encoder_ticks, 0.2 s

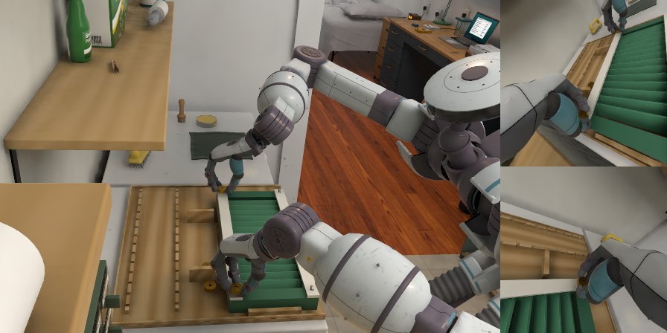R joints 144 46 -102 119 62 -93 103, 742 -168 79, 5 -1 -100, 86 -51 5, 19, tips 21 39 153, 34 79 154, 9 79 155. L joints 122 65 -75 110 91 -62 -1, 740 245 78, 3 -1 -100, -70 72 -3, 17, tips 23 -41 152, 33 -75 154, 8 -81 154. Torso joints 270. Base. Camera 873 1059 825, -14 -87 -48, -99 13 7
3691,2568,884,3398,2755,992,3223,19,21,39,153,34,79,154,9,79,155,3434,2782,1191,3301,3084,1345,2042,17,23,-41,152,33,-75,154,8,-81,154,270,0,0,2048

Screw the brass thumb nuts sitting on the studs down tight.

3685,2540,888,3379,2775,929,3300,4,22,46,151,33,75,153,9,73,153,3407,2752,1227,3221,3252,1290,1742,2,22,-51,149,32,-71,153,9,-76,152,270,0,0,2048
